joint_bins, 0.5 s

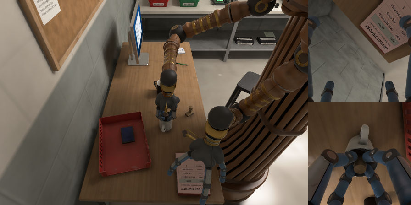R joints 19 63 -96 103 62 -91 137, 542 75 842, 0 0 -100, 62 -79 0, 23, tips 0 -20 180, 21 1 178, 0 23 180, -22 0 179. L joints 106 -20 -75 142 -30 -112 36, 431 451 918, 19 32 -93, 2 -95 -32, 195, tips 0 110 179, 110 0 179, 0 -110 179, -110 0 179. Torso joints 372. Camera 588 765 1670, 2 -69 -72, -100 -2 -1

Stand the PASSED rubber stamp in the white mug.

128 128 128 128 128 128 128 46 128 123 127 133 127 129 128 129 127 125 128 128 128 128 128 128 128 128 128 255 128 128 128 128 128 128 128 128 128 128 128 128 128
